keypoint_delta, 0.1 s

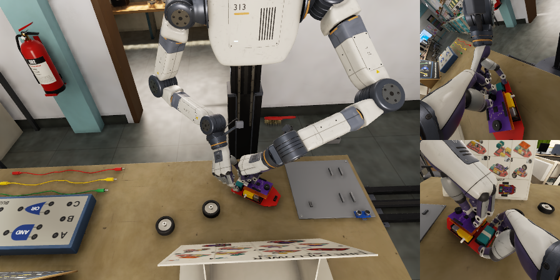R 54 747 551, 51 84 -17, -28 -2 -96, 34, tips 20 14 124, 16 82 125, 6 44 73, -10 40 65, -22 40 58. L 92 703 530, 1 100 0, 94 -1 -35, 0, tips 6 -36 125, 25 -56 126, 6 -45 74, -10 -41 66, -22 -39 60. Base. Camera 771, -5 70 72, 100 7 0

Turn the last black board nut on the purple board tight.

R500509500497501500500503508t495501500i499497500m500500499r500500500l500500500 L499501498504500500496500503t495500499i505498500m500500500r500500500l500500500 B500500500
